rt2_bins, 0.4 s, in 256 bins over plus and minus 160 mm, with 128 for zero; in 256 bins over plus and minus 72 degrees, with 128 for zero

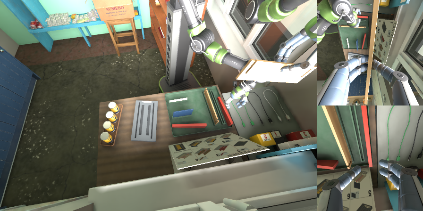R 643 -52 957, 21 1 -98, 24 97 7, 42, tips 0 -30 146, 12 29 147, -12 29 147. L 693 -131 1389, 2 -28 -96, 96 -26 10, 3, tips 0 10 144, 12 -10 146, -12 -10 146. Base. Camera 825 -587 1734, -42 14 -90, 39 92 -4

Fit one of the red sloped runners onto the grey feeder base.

0 128 129 114 128 128 128 170 128 128 128 128 128 128 128 128 128 128 130 114 128 128 128 255 128 128 128 128 128 128 128 128 128 128 129 128
